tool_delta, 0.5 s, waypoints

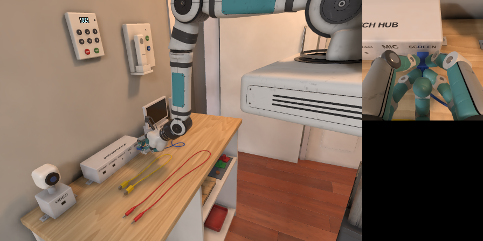R -211 470 810, -73 57 37, 67 68 28, 18, tips 0 -21 147, 19 -6 147, 3 9 144, 13 -17 94, -10 -1 145. Base. Camera 512, -3 39 92, 100 9 0

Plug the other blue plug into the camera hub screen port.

R505494507502501500500t500499500i500500500m491484488r500500500l517504490 B500500500
